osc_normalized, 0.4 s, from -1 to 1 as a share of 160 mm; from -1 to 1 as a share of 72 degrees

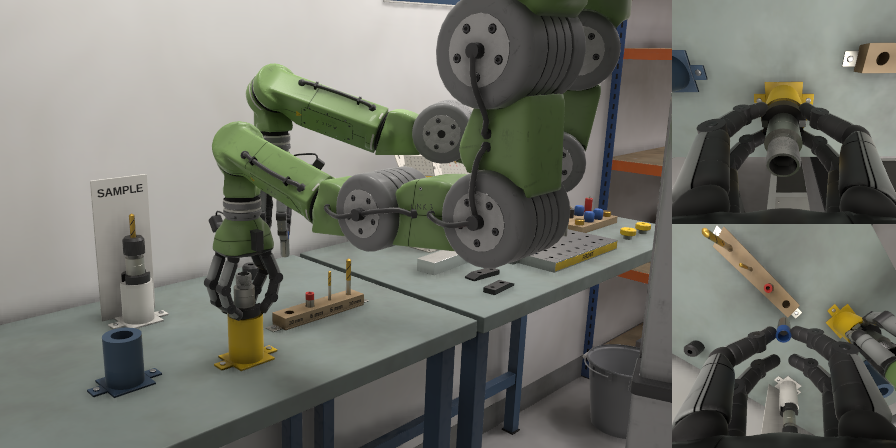R 570 -104 1038, 0 0 -100, -43 90 0, 14, tips 18 -15 147, 18 15 147, -18 13 146, -18 -13 146. L 529 50 955, 0 0 -100, -37 -93 0, 33, tips 19 24 146, 18 -25 146, -18 -25 146, -18 24 146. Base. Camera -98 909 1362, 46 -85 -25, -88 -47 1

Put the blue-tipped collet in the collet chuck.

[0.000, 0.000, 0.000, 0.000, 0.000, 0.000, 0.84, 0.000, 0.000, 0.000, 0.000, 0.000, 0.000, 0.000, 0.000, 0.000, 0.000, 0.000, 0.000, -0.004, 0.001, 0.004, 0.001, 0.003, 0.033, 0.44, 0.000, 0.148, 0.056, 0.000, -0.206, 0.084, 0.000, -0.204, 0.084, 0.000, 0.200, 0.079, 0.000, 0.000, 0.000]
